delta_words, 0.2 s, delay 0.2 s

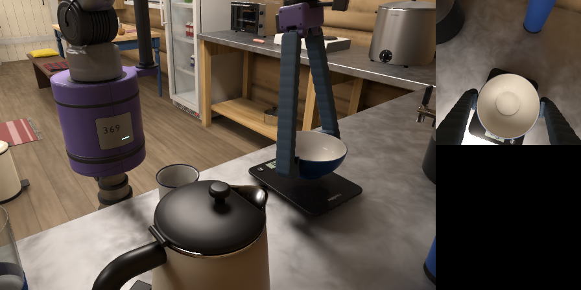R 204 344 631, 15 98 -14, -69 0 -73, 160. Camera 436, 0 45 89, 100 0 0

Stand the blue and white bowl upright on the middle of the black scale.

R right 3 down 6 near 1 tipaway 0 close 10
